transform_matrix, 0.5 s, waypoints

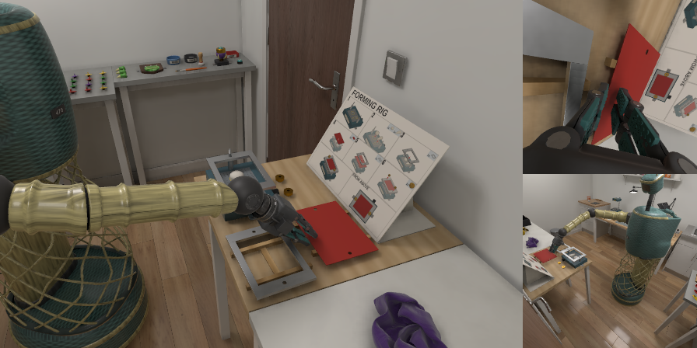R 995 -171 32, 59 39 -71, 60 39 70, 17. Base. Camera 1048 -918 706, -18 81 -55, 98 22 0
matrix: -0.551 0.595 0.585 0.995 0.835 0.393 0.385 -0.171 -0.001 0.701 -0.713 0.032; gripper: 0.017
base: 0.000 0.000 0.000

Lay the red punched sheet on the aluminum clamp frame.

matrix: -0.550 0.595 0.586 1.001 0.835 0.392 0.385 -0.166 0.000 0.702 -0.713 0.029
